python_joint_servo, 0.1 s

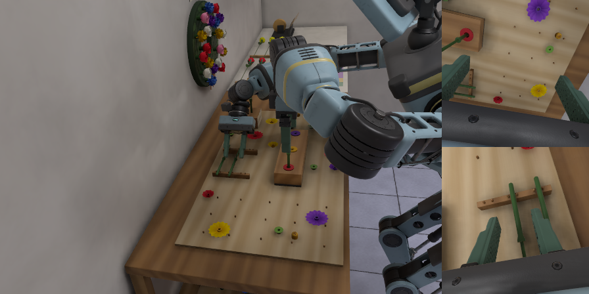R joints 112 12 -89 58 119 -55 123, 636 53 860, 1 70 -71, 100 -1 0, 40. L joints 148 49 -94 114 -67 98 -115, 438 221 1043, 0 0 -100, 0 100 0, 110. Torso joints 356. Base. Camera 332 1062 1545, 28 -80 -53, -96 -26 -10
right.servo_j([1.959, 0.208, -1.558, 1.008, 2.085, -0.962, 2.152])
right.gripper.move(0.040)
left.servo_j([2.579, 0.862, -1.634, 1.985, -1.168, 1.711, -1.999])
left.gripper.move(0.110)
torso.move(0.356)
base.move(0.000, 0.000, 0.000)

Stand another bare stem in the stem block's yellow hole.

right.servo_j([1.949, 0.196, -1.554, 0.986, 2.087, -0.968, 2.133])
right.gripper.move(0.022)
